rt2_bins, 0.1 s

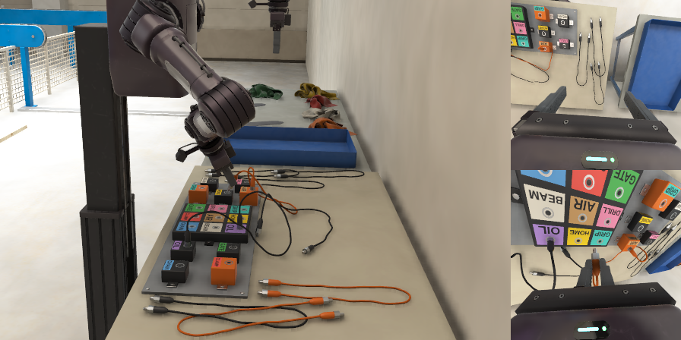R 238 6 144, 35 41 -84, -36 89 29, 14. L 343 510 454, 0 0 -100, 0 100 0, 110. Base. Camera 385 -1541 670, -5 95 -31, 100 6 2

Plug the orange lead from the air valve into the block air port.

0 126 128 128 128 122 130 255 128 128 128 128 128 128 0 128 128 128
